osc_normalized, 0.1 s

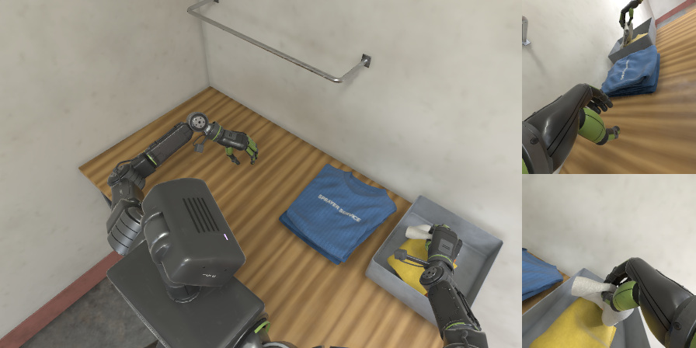R 649 -313 994, 54 21 -82, 82 10 56, 7, tips 16 39 123, 21 61 125, 4 61 125, -12 57 122, -28 58 109. L 518 323 976, 16 -23 -96, -55 78 -28, 40, tips 15 -20 124, 21 -75 125, 4 -75 126, -13 -75 122, -27 -77 109. Base. Camera -87 -292 1924, 48 43 -76, 66 -75 0

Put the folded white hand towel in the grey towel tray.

[-0.017, 0.006, -0.029, 0.004, 0.008, 0.008, 1.00, 0.000, 0.000, 0.000, 0.000, 0.000, 0.000, 0.000, 0.000, 0.000, -0.001, -0.011, 0.000, 0.000, 0.000, 0.000, 0.000, 0.000, 0.000, 0.000, 0.000, 0.000, 0.16, 0.000, 0.000, 0.000, 0.000, 0.000, 0.000, 0.000, 0.000, 0.000, 0.000, 0.000, 0.000, 0.000, 0.000, 0.000, 0.000, 0.000, 0.000]
